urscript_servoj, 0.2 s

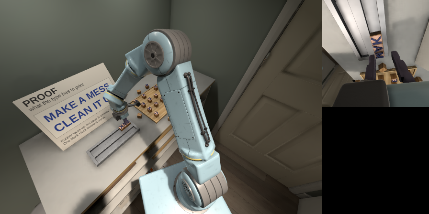R joints -8 32 28 115 -35 45 -80, 455 220 72, 0 0 -100, 87 50 0, 34. Torso joints 460. Head -18 49. Camera 14 160 645, 63 -21 -75, -31 -95 0
servoj([-0.1321, 0.5656, 0.4970, 2.0070, -0.6190, 0.7811, -1.4015])
rq_move(135)
set_torso([0.460])
set_head([-0.3195, 0.8512])

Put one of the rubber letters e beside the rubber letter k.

servoj([-0.0237, 0.5876, 0.4972, 1.9543, -0.6278, 0.8211, -1.5356])
